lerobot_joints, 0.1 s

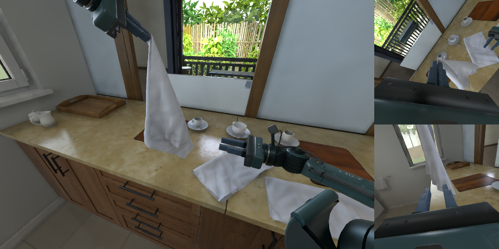R joints 132 117 -147 120 -16 29 -99, 412 -319 217, 74 67 -1, 67 -74 -1, 30. L joints 134 -1 -118 45 -14 52 -85, 581 -127 540, 36 -77 -54, -71 15 -68, 2. Torso joints 480. Head -25 31. Camera 111 -38 531, 78 -36 -52, -42 -91 0
{"right_j1.pos": 132.4, "right_j2.pos": 117.1, "right_j3.pos": -146.5, "right_j4.pos": 120.1, "right_j5.pos": -15.6, "right_j6.pos": 29.4, "right_j7.pos": -99.4, "right_grip.pos": 27, "left_j1.pos": 133.7, "left_j2.pos": -0.6, "left_j3.pos": -118.1, "left_j4.pos": 44.6, "left_j5.pos": -14.3, "left_j6.pos": 52.4, "left_j7.pos": -84.9, "left_grip.pos": 2, "t1.pos": 480.1, "pan.pos": -25.0, "tilt.pos": 31.0}

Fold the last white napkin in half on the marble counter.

{"right_j1.pos": 130.4, "right_j2.pos": 116.2, "right_j3.pos": -146.3, "right_j4.pos": 119.6, "right_j5.pos": -11.0, "right_j6.pos": 30.2, "right_j7.pos": -104.6, "right_grip.pos": 27, "left_j1.pos": 133.7, "left_j2.pos": -0.6, "left_j3.pos": -118.1, "left_j4.pos": 44.5, "left_j5.pos": -14.3, "left_j6.pos": 52.5, "left_j7.pos": -85.0, "left_grip.pos": 0, "t1.pos": 479.7, "pan.pos": -25.0, "tilt.pos": 31.0}
